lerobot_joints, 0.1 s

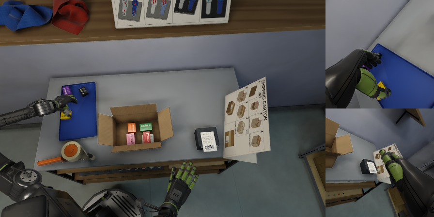R joints 77 70 -53 137 61 -77 53, 437 -221 298, 29 5 -95, 93 20 30, 30, tips 55 104 74, 27 144 97, 4 154 102, -18 145 97, -40 122 85. L joints 43 105 -53 121 63 -54 62, 379 487 159, 0 -2 -100, -88 -47 1, 72, tips 15 -3 124, 21 -90 125, 4 -90 125, -12 -91 122, -27 -88 109. Torso joints 458. Base. Camera 314 -238 1237, 34 28 -90, 66 -75 1
{"right_j1.pos": 76.5, "right_j2.pos": 70.3, "right_j3.pos": -53.2, "right_j4.pos": 136.5, "right_j5.pos": 61.0, "right_j6.pos": -76.5, "right_j7.pos": 52.7, "right_grip.pos": 31, "right_thumb_x.pos": 55.3, "right_thumb_y.pos": 104.2, "right_thumb_z.pos": 74.3, "right_index_x.pos": 26.9, "right_index_y.pos": 143.7, "right_index_z.pos": 96.7, "right_middle_x.pos": 4.3, "right_middle_y.pos": 153.7, "right_middle_z.pos": 101.8, "right_ring_x.pos": -17.8, "right_ring_y.pos": 145.0, "right_ring_z.pos": 97.3, "right_little_x.pos": -39.8, "right_little_y.pos": 122.3, "right_little_z.pos": 85.0, "left_j1.pos": 43.1, "left_j2.pos": 104.9, "left_j3.pos": -53.5, "left_j4.pos": 120.9, "left_j5.pos": 62.7, "left_j6.pos": -53.8, "left_j7.pos": 61.6, "left_grip.pos": 75, "left_thumb_x.pos": 15.3, "left_thumb_y.pos": -3.3, "left_thumb_z.pos": 124.4, "left_index_x.pos": 21.0, "left_index_y.pos": -90.1, "left_index_z.pos": 125.4, "left_middle_x.pos": 4.1, "left_middle_y.pos": -90.4, "left_middle_z.pos": 125.2, "left_ring_x.pos": -12.3, "left_ring_y.pos": -90.7, "left_ring_z.pos": 122.1, "left_little_x.pos": -26.7, "left_little_y.pos": -88.4, "left_little_z.pos": 109.3, "t1.pos": 458.3, "forward.pos": 0.0, "left.pos": 0.0, "turn_left.pos": 0.0}

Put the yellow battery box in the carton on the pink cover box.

{"right_j1.pos": 76.5, "right_j2.pos": 70.3, "right_j3.pos": -53.2, "right_j4.pos": 136.6, "right_j5.pos": 61.0, "right_j6.pos": -76.5, "right_j7.pos": 52.7, "right_grip.pos": 31, "right_thumb_x.pos": 55.0, "right_thumb_y.pos": 104.2, "right_thumb_z.pos": 74.4, "right_index_x.pos": 26.8, "right_index_y.pos": 143.2, "right_index_z.pos": 96.3, "right_middle_x.pos": 4.3, "right_middle_y.pos": 154.0, "right_middle_z.pos": 101.4, "right_ring_x.pos": -17.3, "right_ring_y.pos": 144.7, "right_ring_z.pos": 97.5, "right_little_x.pos": -40.0, "right_little_y.pos": 122.7, "right_little_z.pos": 84.5, "left_j1.pos": 41.0, "left_j2.pos": 107.7, "left_j3.pos": -61.1, "left_j4.pos": 117.7, "left_j5.pos": 55.9, "left_j6.pos": -48.0, "left_j7.pos": 71.1, "left_grip.pos": 75, "left_thumb_x.pos": 15.4, "left_thumb_y.pos": -2.8, "left_thumb_z.pos": 124.5, "left_index_x.pos": 20.9, "left_index_y.pos": -90.4, "left_index_z.pos": 125.7, "left_middle_x.pos": 4.0, "left_middle_y.pos": -90.4, "left_middle_z.pos": 125.2, "left_ring_x.pos": -12.2, "left_ring_y.pos": -90.9, "left_ring_z.pos": 122.1, "left_little_x.pos": -27.5, "left_little_y.pos": -91.9, "left_little_z.pos": 107.9, "t1.pos": 458.3, "forward.pos": 0.0, "left.pos": 0.0, "turn_left.pos": 0.0}
